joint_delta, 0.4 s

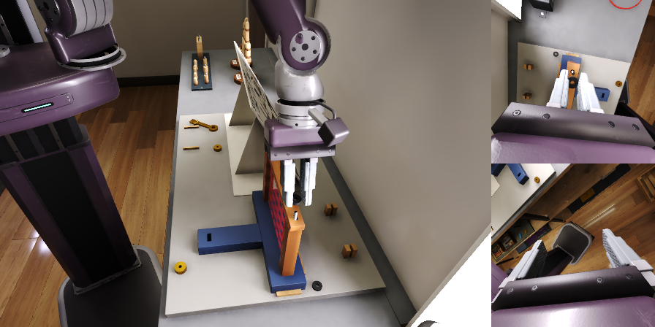R joints 12 -3 30 131 57 31 75, 320 -145 319, 16 40 -90, 67 -72 -21, 94. L joints 30 44 5 95 29 29 101, 501 386 252, 27 -11 -96, -40 -92 0, 19. Torso joints 871. Base. Camera 749 143 602, -66 39 -64, 51 86 1

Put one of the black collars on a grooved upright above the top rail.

L490511497488495502515494 B500500500
